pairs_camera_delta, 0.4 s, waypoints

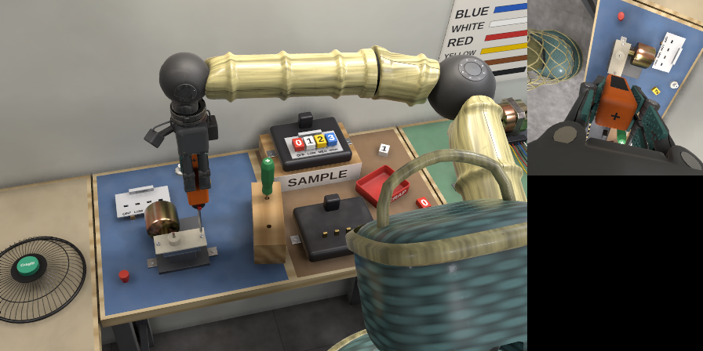R -135 -5 1166, -1 69 72, -23 -70 67, 42. Camera 1950, 1 -70 -72

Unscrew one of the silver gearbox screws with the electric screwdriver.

position x=-1 y=+9 z=+11 rotation rx=+0.6 ry=-0.1 rz=-0.6 grip=-10
